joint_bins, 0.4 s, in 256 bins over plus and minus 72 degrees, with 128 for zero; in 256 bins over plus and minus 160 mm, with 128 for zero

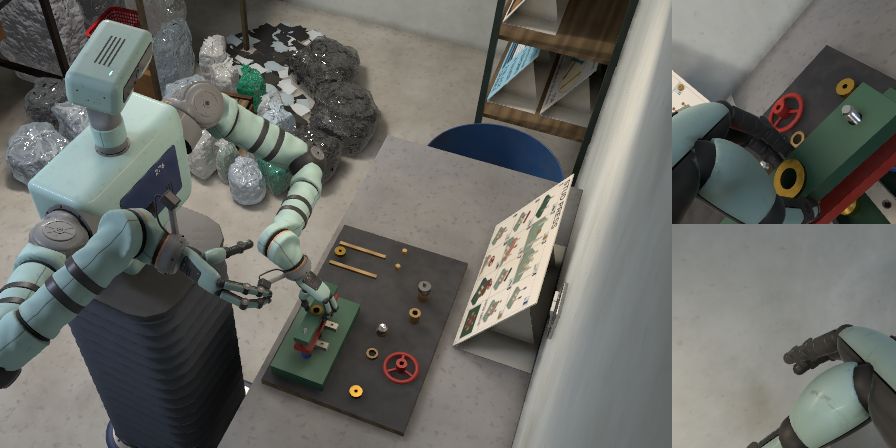R joints 82 88 -35 123 -136 82 -64, 464 -220 662, 65 71 -28, 71 -69 -9, 81, tips 13 -10 103, 18 89 104, 3 90 105. L joints 44 33 -61 115 56 -113 116, 415 70 148, -1 -1 -100, -100 -6 1, 32, tips 12 -17 104, 19 -61 105, 5 -61 105. Torso joints 409. Base. Camera 892 -830 1608, -29 60 -75, 90 44 1

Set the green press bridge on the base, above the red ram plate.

128 128 128 128 128 128 128 255 128 128 128 128 128 128 128 128 128 128 128 128 127 128 129 127 146 128 138 129 128 120 128 128 121 129 128 128 128 128
